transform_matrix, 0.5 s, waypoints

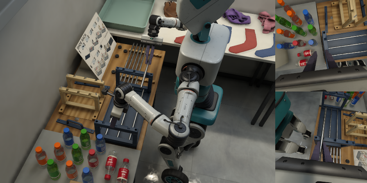R 348 -62 949, -8 50 -86, 99 15 0, 12. L 349 451 970, 20 3 -98, 15 -99 0, 37. Base. Camera -28 1222 2174, 21 -63 -75, -93 -37 4
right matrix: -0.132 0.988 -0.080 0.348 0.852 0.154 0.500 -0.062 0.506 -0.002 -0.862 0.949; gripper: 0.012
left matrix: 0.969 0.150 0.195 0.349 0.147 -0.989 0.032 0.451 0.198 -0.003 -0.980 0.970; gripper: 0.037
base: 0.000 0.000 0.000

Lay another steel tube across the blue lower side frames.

right matrix: -0.135 0.988 -0.077 0.323 0.857 0.156 0.491 0.135 0.497 0.000 -0.868 0.943; gripper: 0.000
left matrix: 0.970 0.149 0.194 0.349 0.146 -0.989 0.030 0.451 0.197 -0.001 -0.980 0.970
